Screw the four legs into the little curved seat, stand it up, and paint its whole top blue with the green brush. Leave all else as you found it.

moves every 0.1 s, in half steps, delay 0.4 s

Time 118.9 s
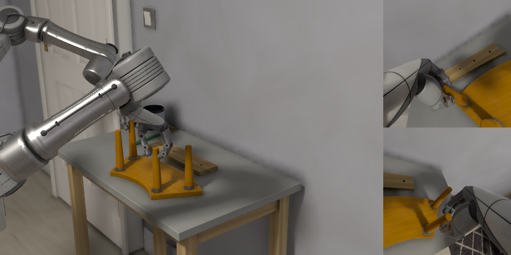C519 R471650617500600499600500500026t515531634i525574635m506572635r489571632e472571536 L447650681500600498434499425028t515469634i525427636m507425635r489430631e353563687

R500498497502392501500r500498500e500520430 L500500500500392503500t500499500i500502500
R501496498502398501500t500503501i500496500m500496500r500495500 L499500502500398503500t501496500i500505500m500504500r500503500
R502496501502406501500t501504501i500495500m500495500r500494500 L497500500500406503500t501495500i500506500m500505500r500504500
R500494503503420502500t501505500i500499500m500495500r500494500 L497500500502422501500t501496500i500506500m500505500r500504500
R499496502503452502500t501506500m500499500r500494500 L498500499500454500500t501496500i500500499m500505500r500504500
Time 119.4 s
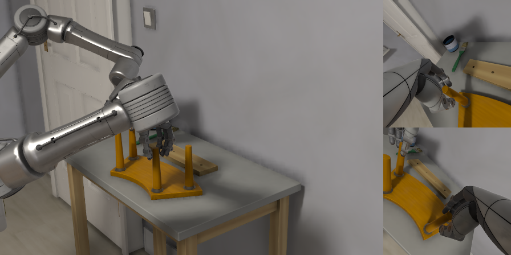C519 R471650617500600499557501582028t515528634i525573635m506573635r489573632e477580511 L448650681501600499523499403029t515472634i525428636m507427635r489427631e375563672

R496496499t501505500i500501500r500494500 Lt501496500m500501500r500504500
Rt501505500i500501500 Lt501496500r500504500
Rt500501500i500498500m500499500r500500499 L497498498t501496500r500504500
Rt500505498i499495499m500496499 Lt501496500i499499500r500504500
Rt501509496i499493498m500495498 Lt500495498i499503499m500504498r500501500
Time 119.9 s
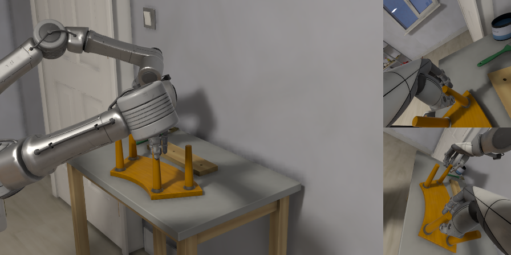C519 R472650617500600500488500599019t516534634i525571636m506568636r489565632e476581505 L448650681500600500582500443018t516466634i525433636m507431636r489432631e387573668

R497498500500524500500t501508497e500500500 L496498499500524500500t501488496i499508498m500506498e496488495
R496498499500558500500t500510497i499494498 L496498499500558500500t502481493i499512497m500508497
R494498498500584500500t501512496i499493498m500496498e504504505 L494498498500582500500t501482493
R493498500501598498500t501513496i499492498m500494498 L494498498500596500500t501481493i498511497r500501500
R493498502501606498500t501515495i499490497 L496498499500604500500t501481493m499508498
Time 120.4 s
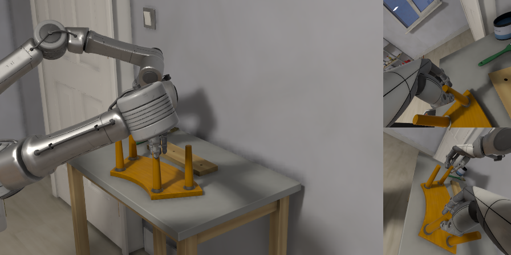C519 R472650616500600500488500599013t517539633i525569635m506568636r489563631e476581505 L448650681500600500582500442014t517462634i525431635m507431636r489437631e387572668

R492498504500610497500t501517494i499489497m500493498 L494498501498606499500t501482493m499508497e427470537
R494498505498610499500t501517493m500493497 L494498501498606499500t501481493
R494498505498610499500t501517493i498489496m500492497e484462614 L493498502500608497500t501481493
R496498505498610499500t501517493e477460620 L494498501500608497500t501481493
R496498505498610499500t501517494i498489497 L493498502498606499500t501481493
